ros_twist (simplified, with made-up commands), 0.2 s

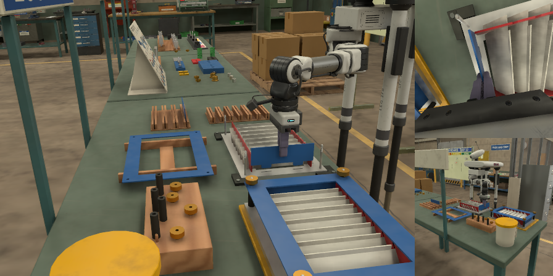R 652 557 69, 0 0 -100, 1 -100 0, 2. Base. Camera 960 1506 488, -10 -93 -36, -99 12 -3

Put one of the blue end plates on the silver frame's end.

twist: {linear: {x: 0.000, y: 0.000, z: -0.009}, angular: {x: 0.00, y: 0.00, z: 0.00}}
gripper: {position: 0.000}
cmd_vel: {linear: {x: 0.000, y: 0.000}, angular: {z: 0.00}}
